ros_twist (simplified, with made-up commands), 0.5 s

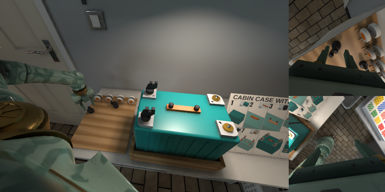R 415 -390 501, 0 0 -100, 0 -100 0, 110. L 299 613 64, 0 0 -100, 98 -20 0, 47. Base. Head 38 45. Camera 143 50 624, 56 43 -71, 61 -79 0

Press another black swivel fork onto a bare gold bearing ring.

right_twist: {linear: {x: 0.000, y: 0.000, z: 0.000}, angular: {x: 0.00, y: 0.00, z: 0.00}}
right_gripper: {position: 0.110}
left_twist: {linear: {x: 0.000, y: -0.001, z: -0.069}, angular: {x: 0.00, y: 0.00, z: 0.00}}
left_gripper: {position: 0.047}
cmd_vel: {linear: {x: 0.000, y: 0.000}, angular: {z: 0.000}}
head: {pan: 0.00, tilt: 0.00}
